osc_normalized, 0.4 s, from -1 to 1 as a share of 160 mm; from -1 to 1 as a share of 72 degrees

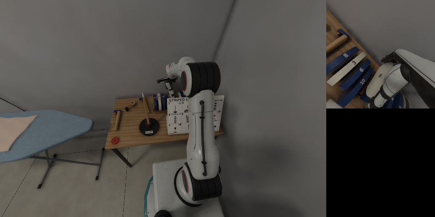R 749 -15 153, -14 -19 -97, 98 11 -16, 136, tips 20 -20 172, 31 153 175, 6 149 178, -21 177 161, -49 161 136. Base. Camera 19 147 809, 64 -8 -77, -13 -99 0

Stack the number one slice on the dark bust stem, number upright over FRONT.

[0.003, 0.000, 0.135, 0.000, 0.000, 0.000, -0.97, 0.000, 0.000, 0.000, 0.000, 0.000, 0.000, 0.000, 0.000, 0.000, 0.000, 0.000, 0.000, 0.000, 0.000, 0.000, 0.000, 0.000, 0.000]
